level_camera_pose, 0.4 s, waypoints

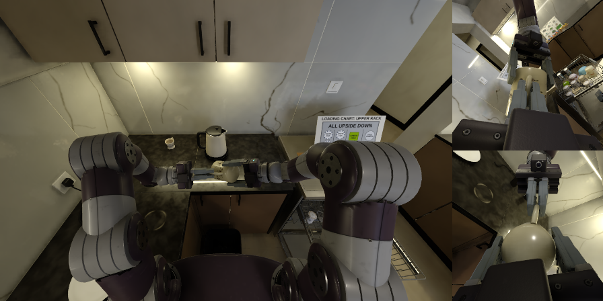R 12 467 365, -90 36 24, -22 -87 45, 73. L -55 453 356, 100 -2 6, 5 82 -57, 9. Base. Head 0 43. Camera 1668, 0 69 73, 100 0 0
R503617341410536524478413545073 L486613339600498506505582443009 B500500500 E500500

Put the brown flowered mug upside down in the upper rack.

R505616340410536526478413545063 L489612337600498506505582443000 B479478457
